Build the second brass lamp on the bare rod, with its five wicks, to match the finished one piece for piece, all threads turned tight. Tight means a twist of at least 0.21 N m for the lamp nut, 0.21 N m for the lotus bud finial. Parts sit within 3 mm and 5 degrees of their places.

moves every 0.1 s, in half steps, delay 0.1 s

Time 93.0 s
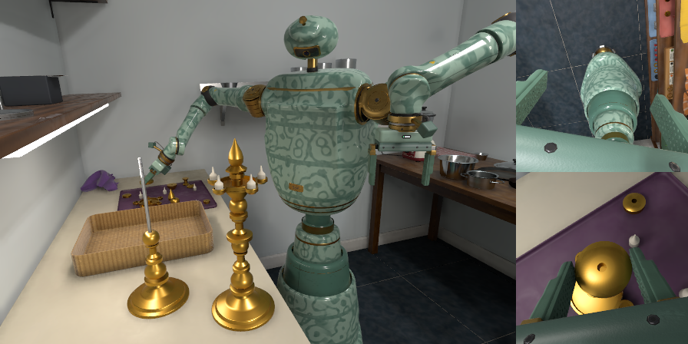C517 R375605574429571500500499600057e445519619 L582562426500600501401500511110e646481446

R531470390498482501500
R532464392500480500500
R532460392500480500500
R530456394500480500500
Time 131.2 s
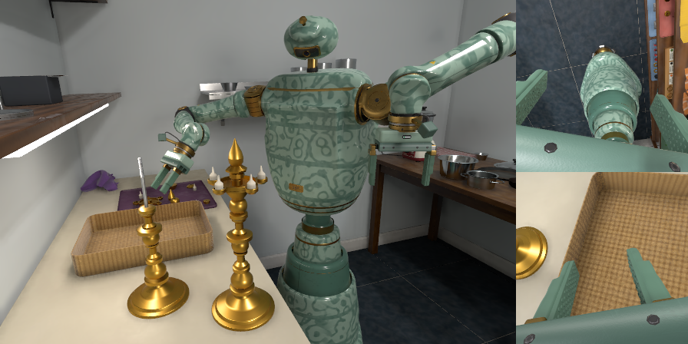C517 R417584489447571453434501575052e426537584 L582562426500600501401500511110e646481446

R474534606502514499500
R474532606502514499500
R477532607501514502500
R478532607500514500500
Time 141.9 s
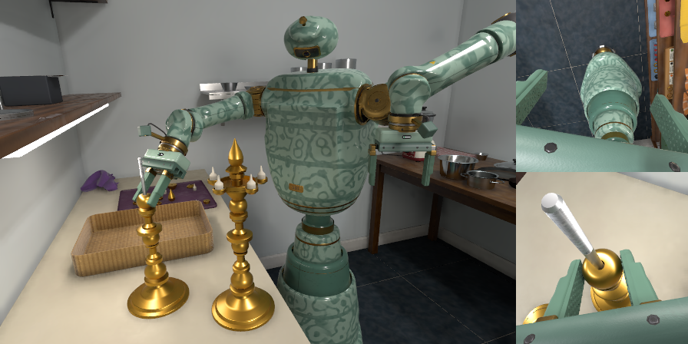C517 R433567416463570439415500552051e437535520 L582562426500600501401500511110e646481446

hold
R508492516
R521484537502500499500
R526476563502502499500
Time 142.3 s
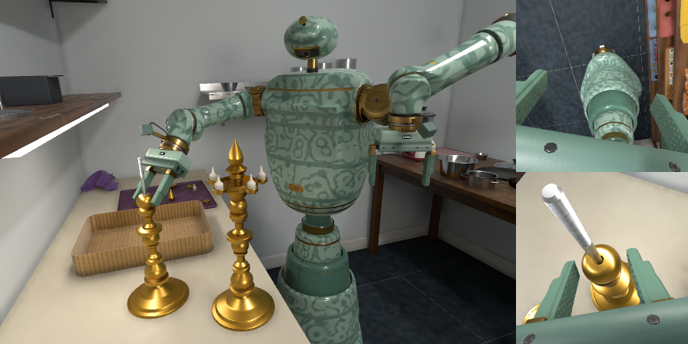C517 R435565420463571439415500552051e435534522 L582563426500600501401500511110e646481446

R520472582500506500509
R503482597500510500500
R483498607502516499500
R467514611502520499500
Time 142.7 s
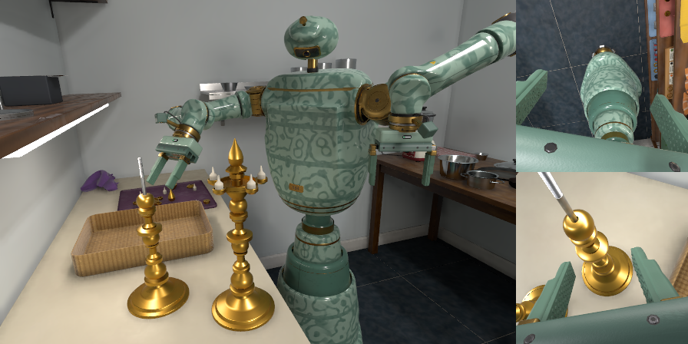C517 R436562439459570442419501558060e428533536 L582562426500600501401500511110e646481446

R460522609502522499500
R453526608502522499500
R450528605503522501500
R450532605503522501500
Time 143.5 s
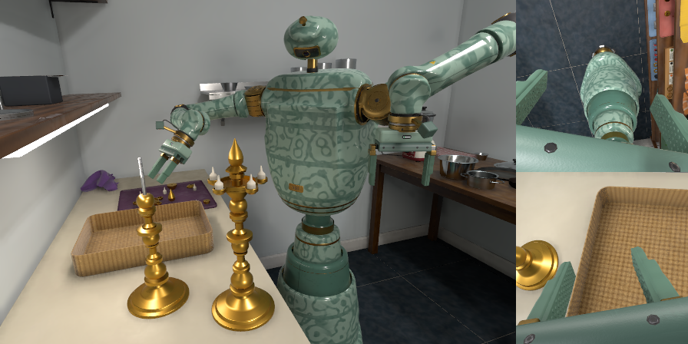C517 R417573484443571457440500580060e424534576 L582562426500600501401500511110e646481446

R458528608502522499500
R459526607502522499500
R459524607500522500500
R462524609500520500500
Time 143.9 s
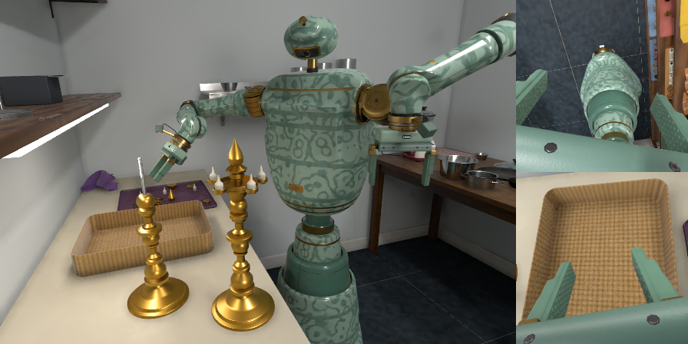C517 R408579507438571467454501589060e429531595 L582562426500600501401500511110e646481446

R465524610503520501500
R467522611503520501500
R467520611500520500500
R470522612500520500500
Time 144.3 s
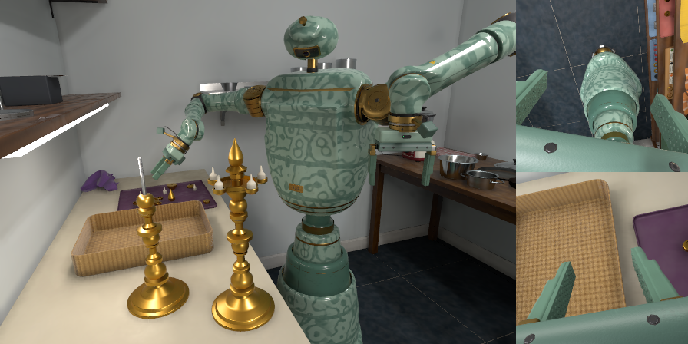C517 R401584530433571476467500594060e439523612 L582562426500600501401500511110e646481446

R472522611500520500500
R474524612500520500500e551468549
R476524612502522499500
R479524613500522500500
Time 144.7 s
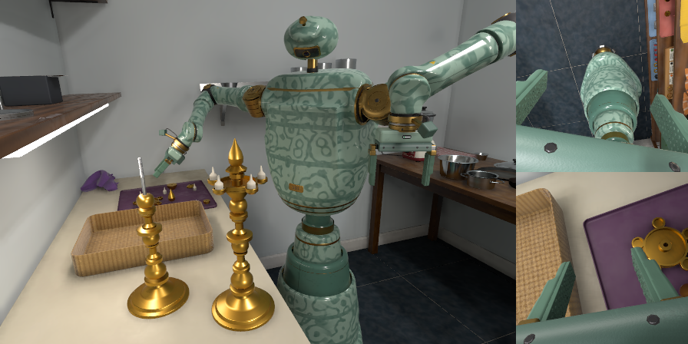C517 R395589554430571487481500598060e449516623 L582562426500600501401500511110e646481446

R481526614500522500500
R483526613500522500500
R485528613502522499500
R488528614502522499500e531488518
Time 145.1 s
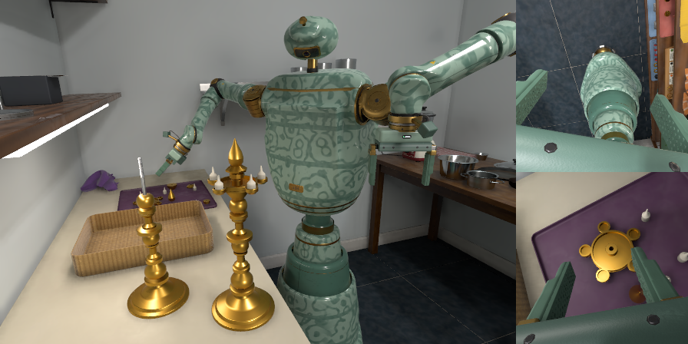C517 R391595578429571498497500600060e457510628 L582562426500600501401500511110e646481446

R490528615500524500500
R491528612500524500500
R491532612500522500500
R491536611500522500500
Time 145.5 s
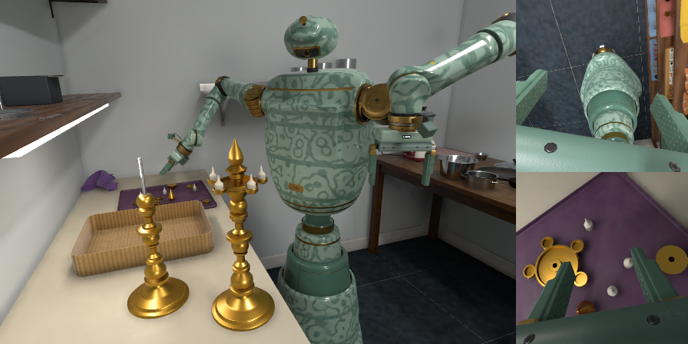C517 R389602602430571510514500599060e462508631 L582562426500600501401500511110e646481446

R492540610502522499500e507516506
R495544588502518499500
R496544562500514500500
R498530533500508500500
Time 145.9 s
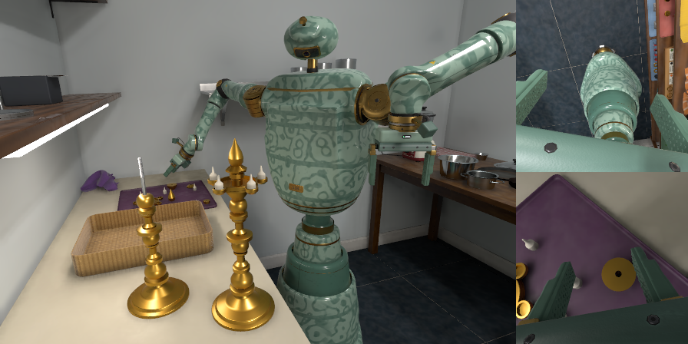C517 R388611621432571519527500596060e462512631 L582562426500600501401500511110e646481446

R500512511
hold
R502500499
hold
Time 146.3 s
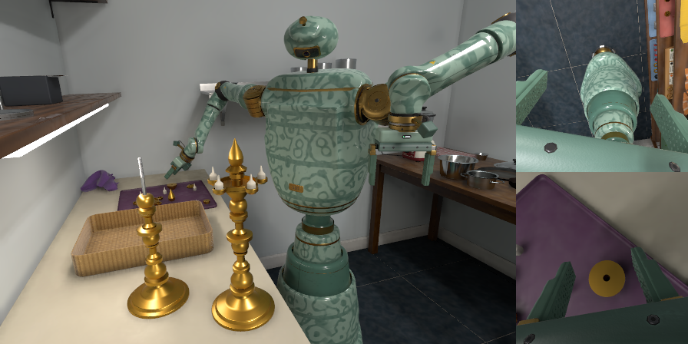C517 R388612623432571520528500596060e461513631 L582562426500600501401500511110e646481446

R499514498
R500532496
R500544496
R501548497
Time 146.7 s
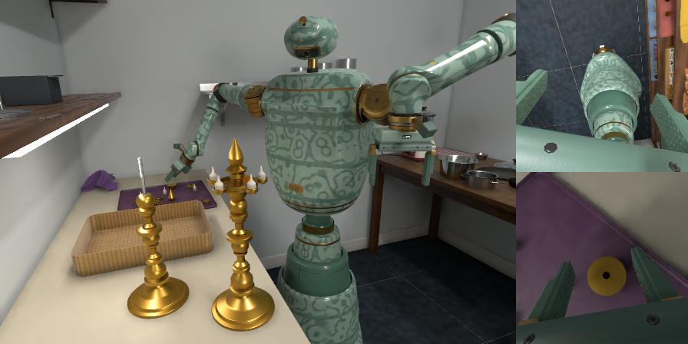C517 R388618622432571520528500596060e457517629 L582562426500600501401500511110e646481446

R500540500
R500528500e477512483
R503516501e479504484
R502506499e491498493
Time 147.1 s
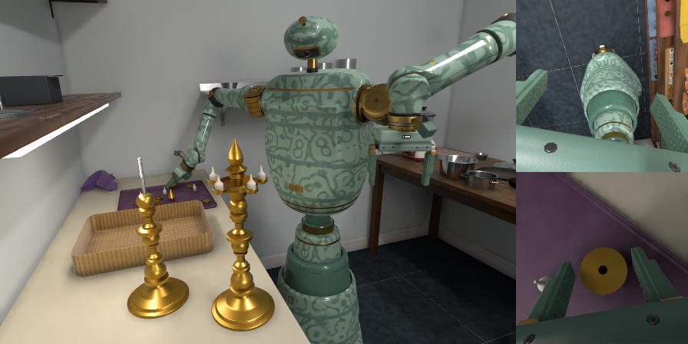C517 R388625622432571520528500596060e452520626 L582562426500600501401500511110e646481446

hold
R500498500500500500460
R500500500500500500460
R500500500500500500460
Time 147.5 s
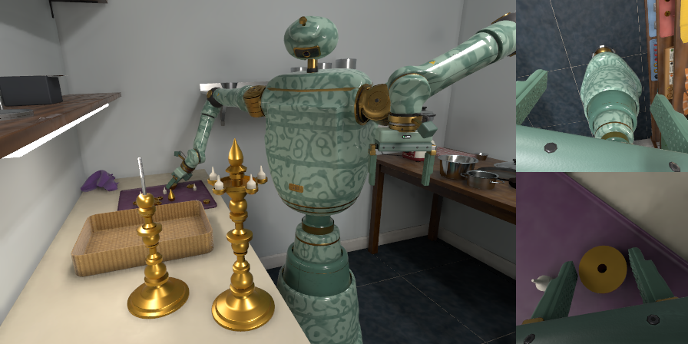C517 R388625622432571520528500596046e452520625 L582562426500600501401500511110e646481446

R500500500500500500490
R500500500500500500490
R500500500500500500490
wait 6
R500502500
hold
hold
R500476496
R502450489
R505428462500496500500
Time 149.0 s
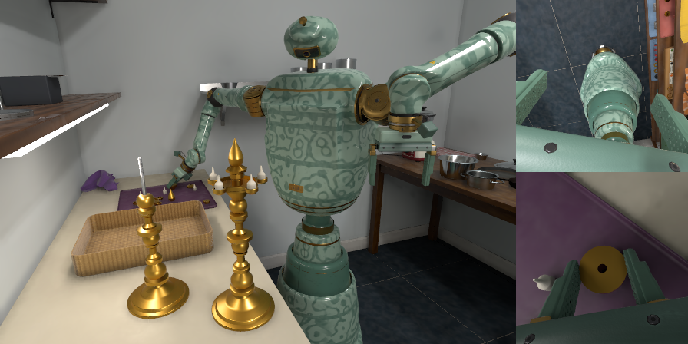C517 R388622621432571520528500596046e455517627 L582562426500600501401500511110e646481446

R509422433500490500500
R511432410501488502500e521474511
R510448398501486502500
R510458391500486500500
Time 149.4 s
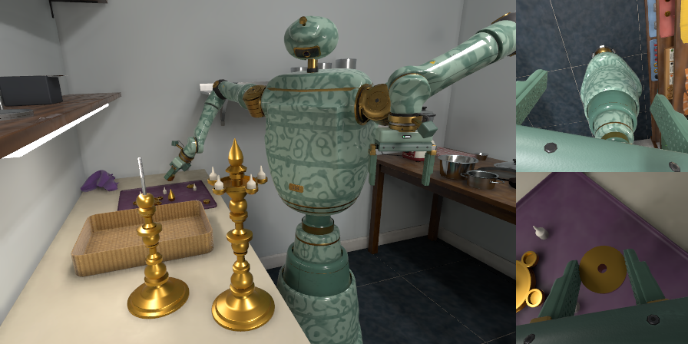C517 R390608606431571516522500598046e459511629 L582562426500600501401500511110e646481446

R511466389500484500500
R513470388499484503500
R515472387498484501500
R515472387500484500500
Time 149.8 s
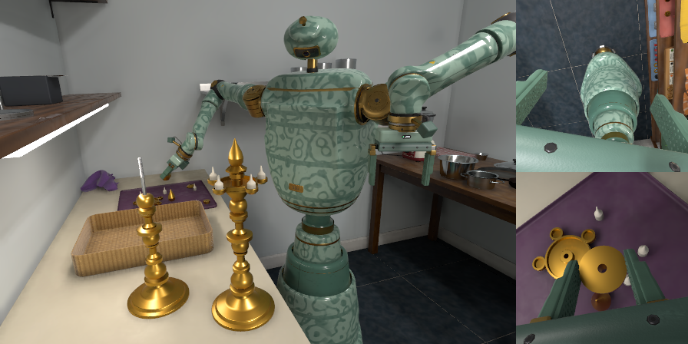C517 R393600580430571507509500600046e454513626 L582562426500600501401500511110e646481446

R515470387500484500500
R515466387498482501500
R516462389498482501500
R517460393500480500500
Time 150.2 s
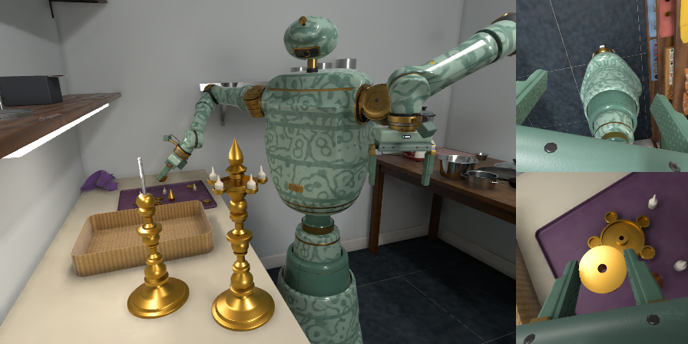C517 R396593556430571498497500600046e445519619 L582562426500600501401500511110e646481446

R517458393500480500500
R517454393499478503500
R520452394499478503500
R520448396500476500500
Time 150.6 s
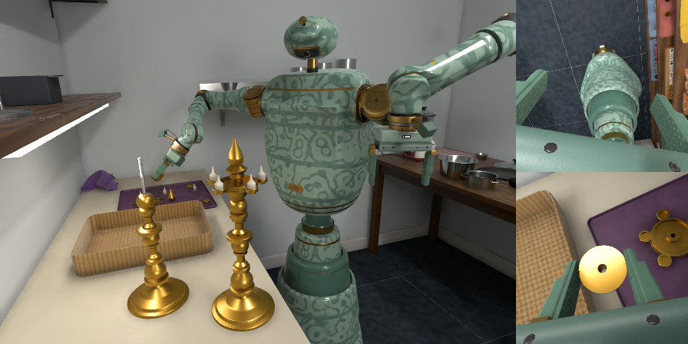C517 R400584533430571487481500598046e437525610 L582562426500600501401500511110e646481446

R520446396500476500500
R521446398498476501500e464510434
R524444399498476501500e466500432
R524442401500478500500
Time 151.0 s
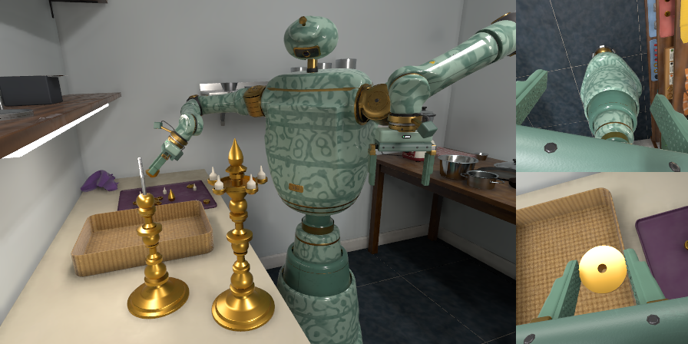C517 R404573511434571475464500593046e429527596 L582562426500600501401500511110e646480446

R526444398500478500500
R526446398498478501500
R528446399498478501500
R529446401498478501500
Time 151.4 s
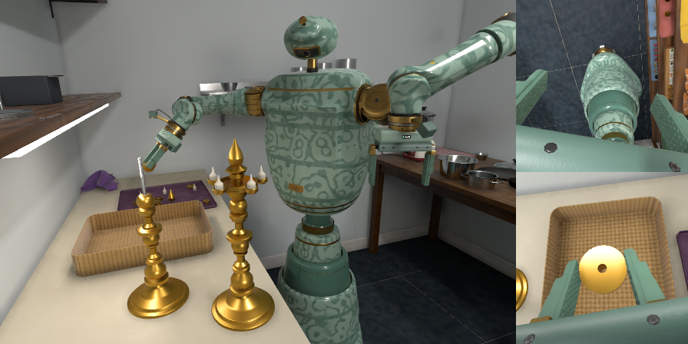C517 R409563492438571466452500588046e424527578 L582562426500600501401500511110e646480446

R531448401498478501500
R531448401498478501500
R533448400498480501500
R533448400498480501500
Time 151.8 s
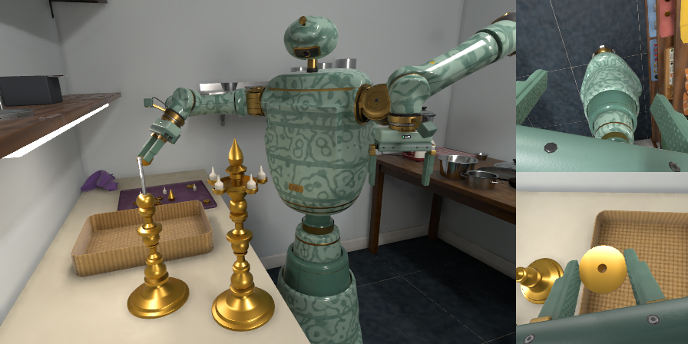C517 R415552471445571457438500579046e422524559 L582562426500600501401500511110e646480446

R534450399498480501500
R534450399498480501500
R535450401498482501500
R535452401498482501500
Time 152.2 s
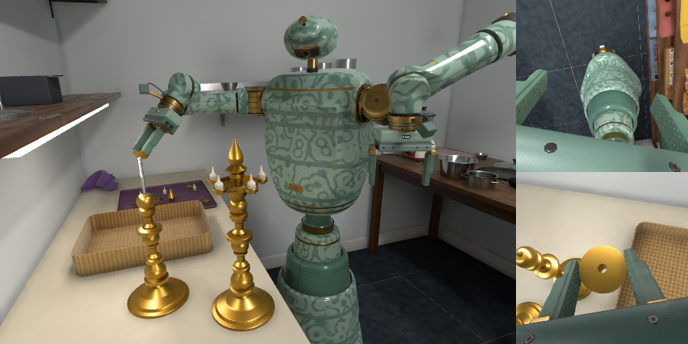C517 R422542449451571449428500569046e426520540 L582562426500600501401500511110e646480446

R534454399498480501500
R534456399498480501500
R535462401498480501500
R529478418496484501500
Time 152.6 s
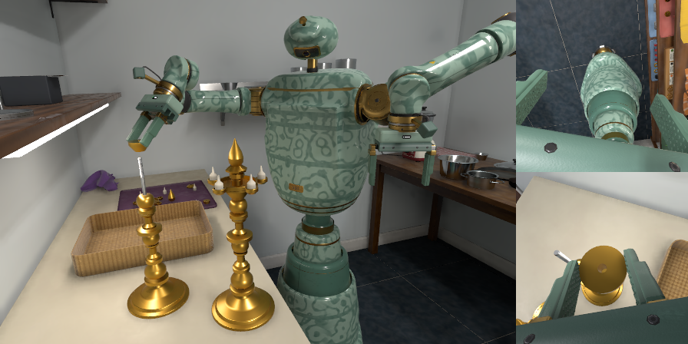C517 R431532424460572443418500557046e434516522 L582562426500600501401500511110e646480446

R520494441496488501500
R509502469
hold
hold
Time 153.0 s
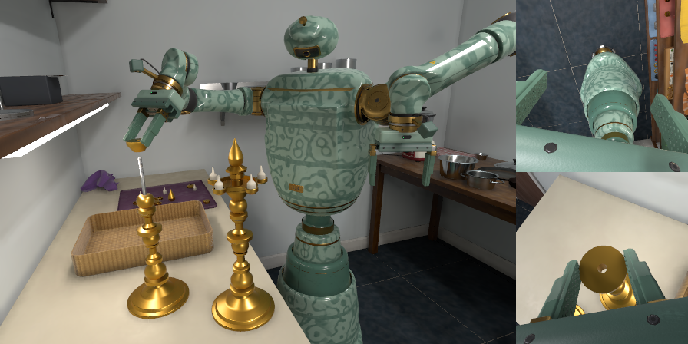C517 R434532416463571440415500552046e438516516 L582562426500600501401500511110e646481446

hold
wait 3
R499496503
hold
hold
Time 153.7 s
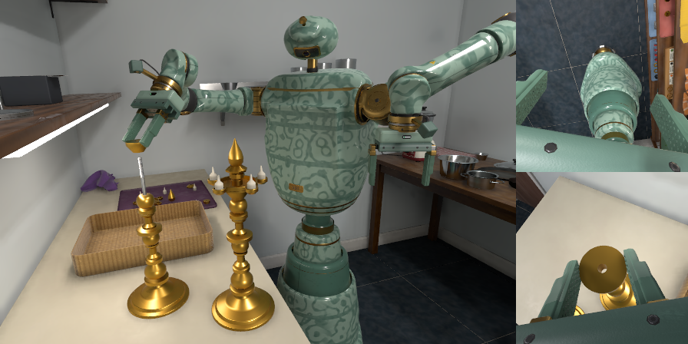C517 R433532416463571440415500552046e438516516 L582562426500600501401500511110e646481446

hold
R503506501
R503514503
R501514502
R501510502
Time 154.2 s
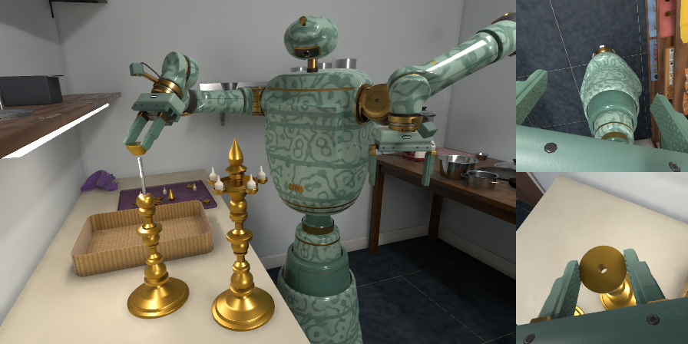C517 R433534416463571440415500552046e438517517 L582562426500600501401500511110e646481446

R501510502
R501510502
R501506502
hold
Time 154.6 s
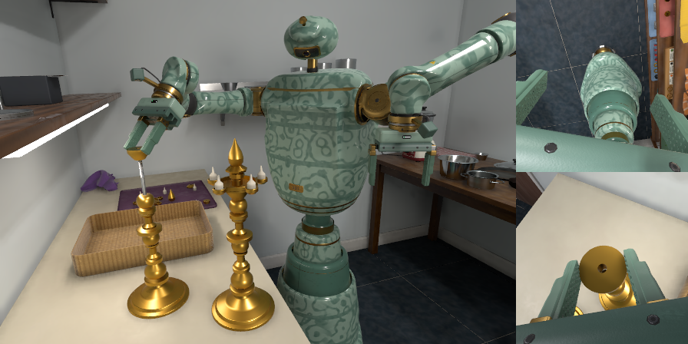C517 R433537416463571440415500552046e438519517 L582562426500600501401500511110e646481446

hold
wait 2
R501522502
R501548502
R501570502
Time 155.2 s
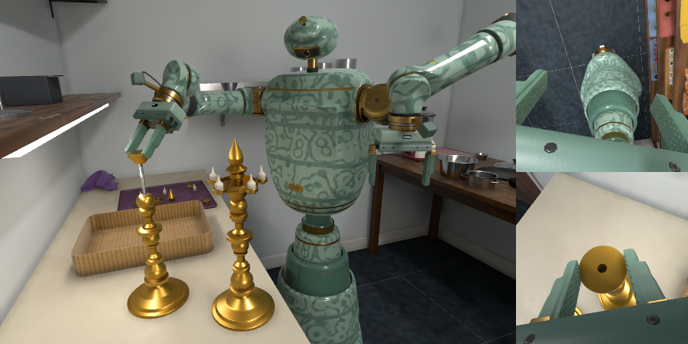C517 R433542416463571440415500552046e437521518 L582562426500600501401500511110e646481446

R501574502
R501562502e497524503
R503540501e498514505
R501524502
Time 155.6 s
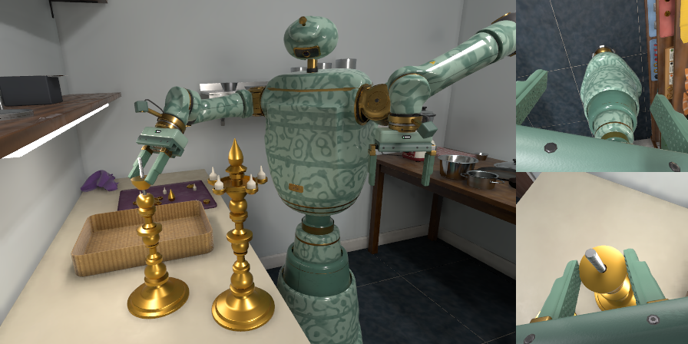C517 R433555416463571440415500552046e436528519 L582562426500600501401500511110e646481446

R501518502
R501510502
hold
hold
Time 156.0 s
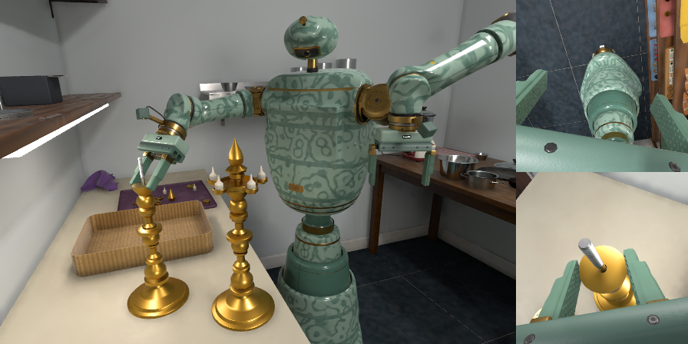C517 R433557416463570439415500552046e436529519 L582562426500600501401500511110e646481446

R500498500500500500500
hold
hold
hold
R501500502500500500514
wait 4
R500498500
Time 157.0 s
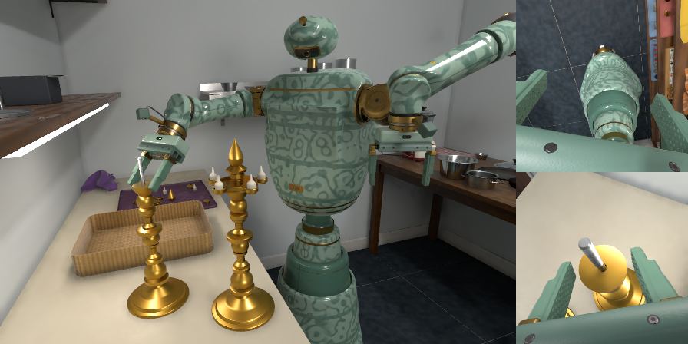C517 R433557416463570439415500552060e436529519 L582562426500600501401500511110e646481446

R501498502
R511490517
R521482539
R525476561500504500500
R520474580502510499477
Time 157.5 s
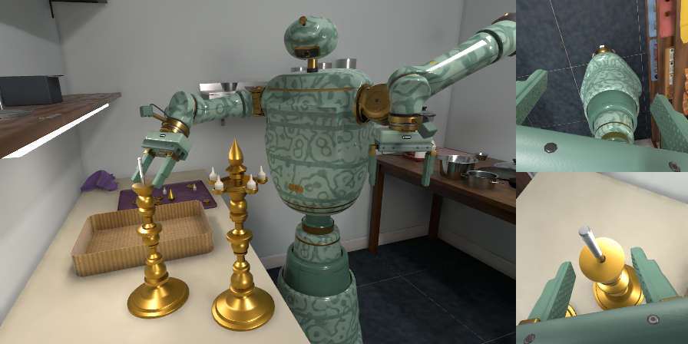C517 R436555422463570439415500552060e433528524 L582562426500600501401500511110e646481446

R501488594502522499500
R480508600502532499500
R464524597502536499500
R456530592502538499500
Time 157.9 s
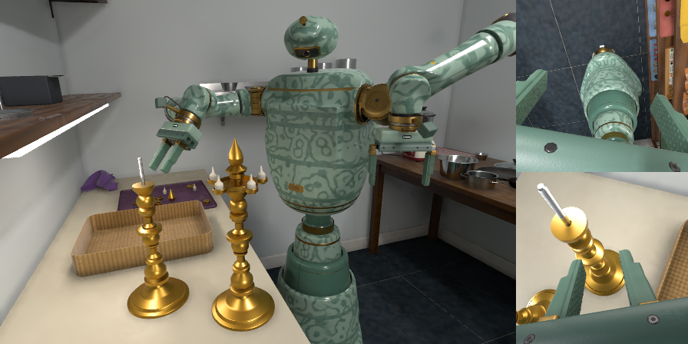C517 R435554441453570447425500566037e427526535 L582562426500600501401500511110e646481446

R452536589502540499500
R451538585502540499500
R451538585502540499500
R452540587502538499500
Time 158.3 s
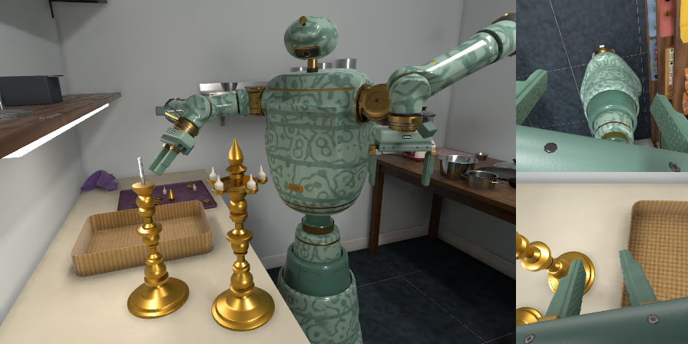C517 R425561459440571462446500584037e424527546 L582562426500600501401500511110e646481446

R452540589500538500500
R453540591502540499500
R454538592502540499500
R454540594502540499500
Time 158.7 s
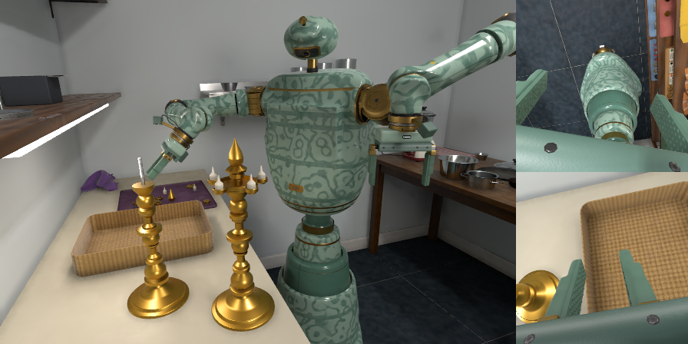C517 R415569478432571480471500596037e423529557 L582562426500600501401500511110e646481446

R455542596502540499500
R454540599501540502500
R457538600501538502500
R458540599502538499500
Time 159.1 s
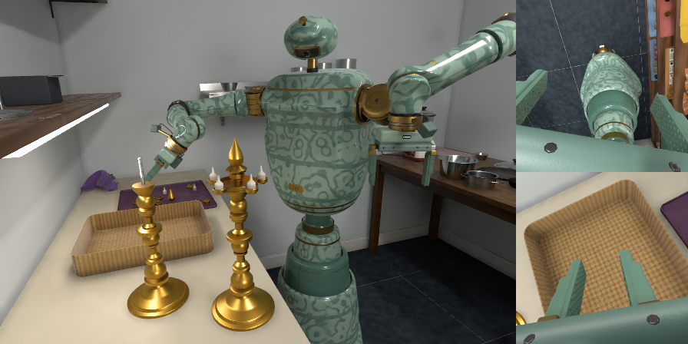C517 R406578498429571499499500600037e423531569 L582562426500600501401500511110e646481446

R458538599502538499500
R458538599500538500500
R458538599500538500500
R459538601500538500500
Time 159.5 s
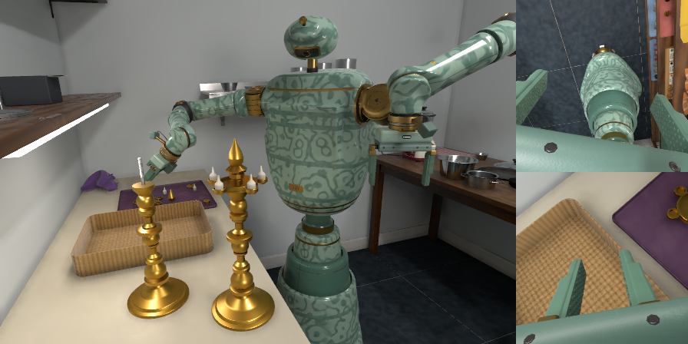C517 R396587522433571521530500595037e424532580 L582562426500600501401500511110e646481446

R460536598500538500500
R462536596502538499500
R462536598502538499500
R464534597500538500500
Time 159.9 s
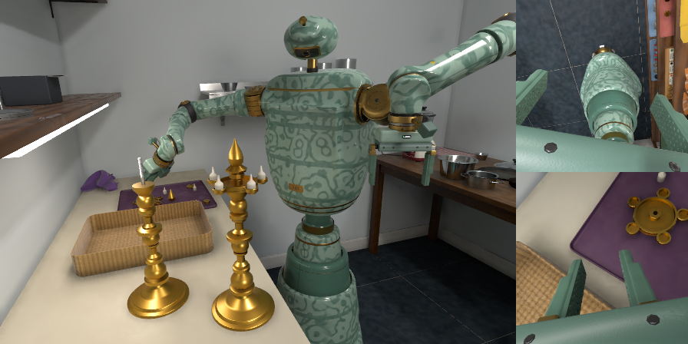C517 R388594540440571537552500585037e427532589 L582562426500600501401500511110e646481446

R463536595500538500500
R463538595500538500500
R465542593500536500500
R466548590500536500500e501500504
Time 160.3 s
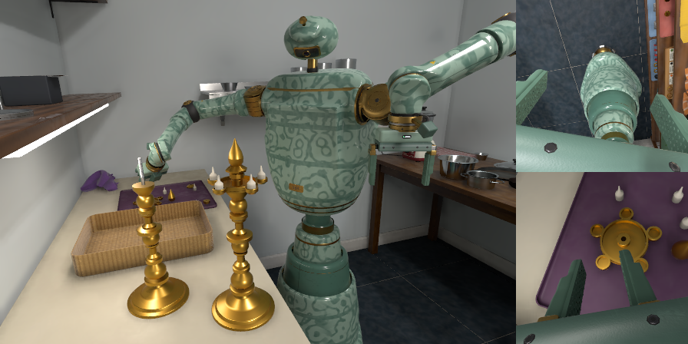C517 R380602561453571552574500567037e429533594 L582562426500600501401500511110e646481446

R474548572500528500500e497504493
R483544545501518502500e498512490
R491530523500508500500
R498512507
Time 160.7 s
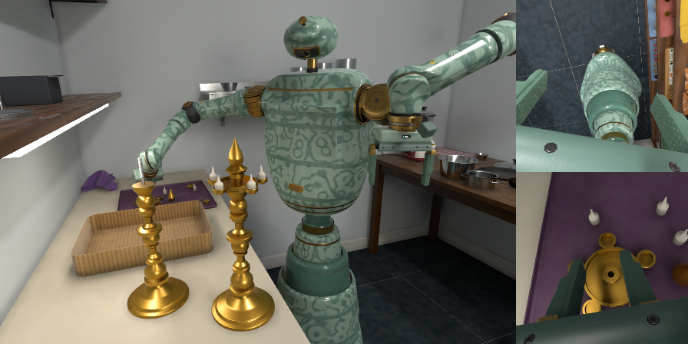C517 R375613574463571561585500552037e428535592 L582562426500600501401500511110e646481446

hold
hold
hold
hold
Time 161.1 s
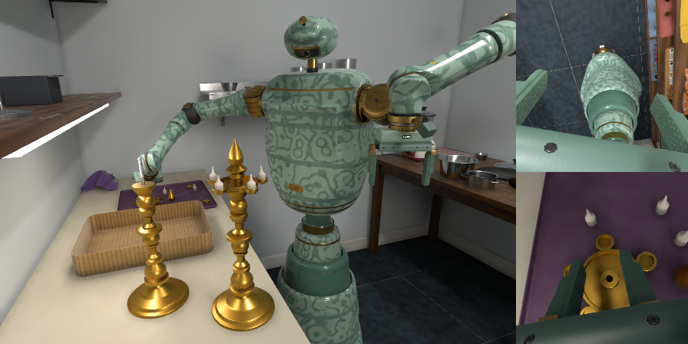C517 R375613574463571560585500552037e429535592 L582562426500600501401500511110e646481446

hold
R501500497
hold
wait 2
R503520501500498500500
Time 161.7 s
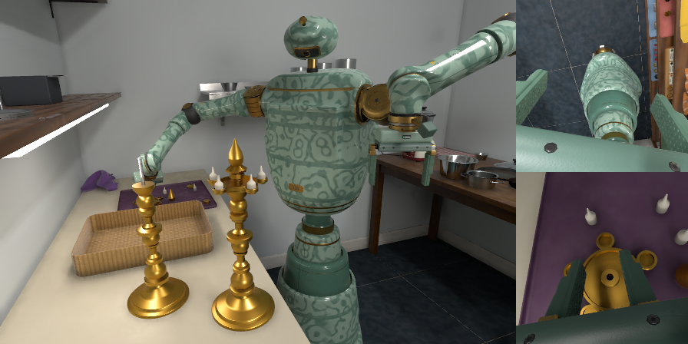C517 R375613574463571560585500552037e428535592 L582562426500600501401500511110e646481446

R504538500500496500500
R502546499
R502546499500498500500
R502536499
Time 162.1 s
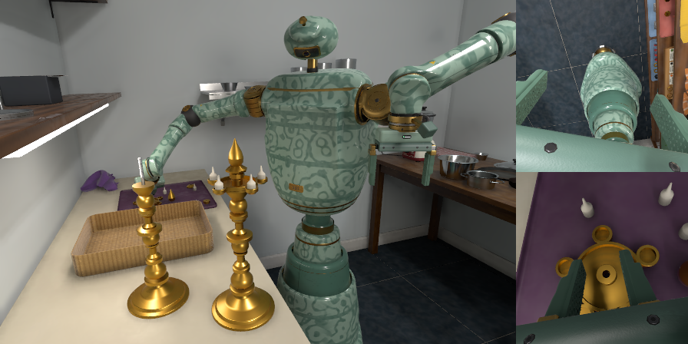C517 R376621574462571560584499554037e428539589 L582562426500600501401500511110e646481446

R502524499
R501512502
hold
hold
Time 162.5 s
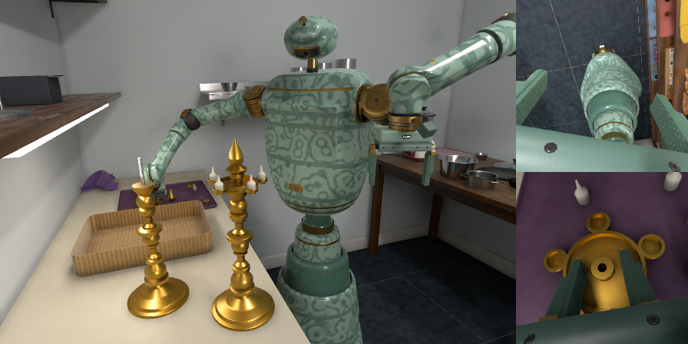C517 R376626574462571560584500554037e428540587 L582562426500600501401500511110e646481446

R500500500500500500463
hold
hold
hold
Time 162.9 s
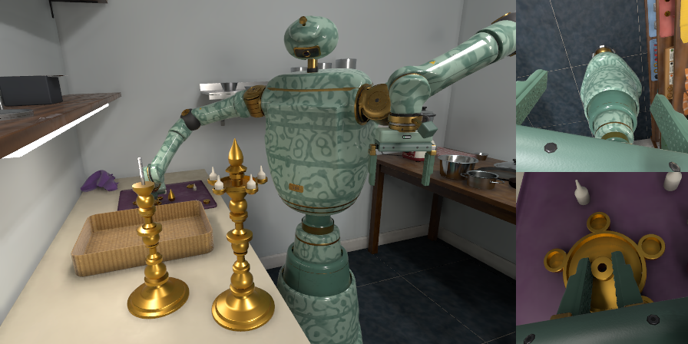C517 R376626574462571560584500554022e428540587 L582562426500600501401500511110e646481446

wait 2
R501474497500498500500
R503446490500496500500
R506420472501488502500
R512408448501480502500
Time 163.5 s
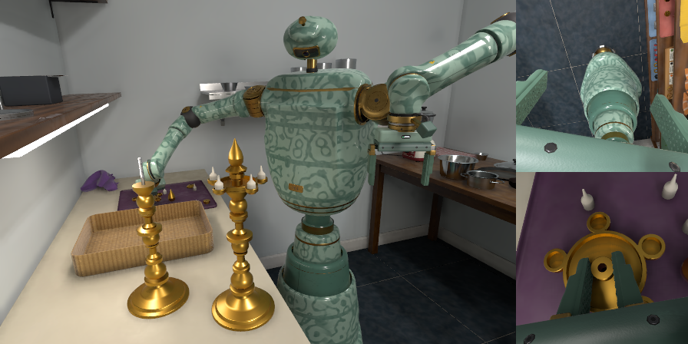C517 R377617571459571558581500558022e428536591 L582562426500600501401500511110e646481446

R517410425500470500500
R520422413500466500500
R522434406501462502500
R523442403501462502500
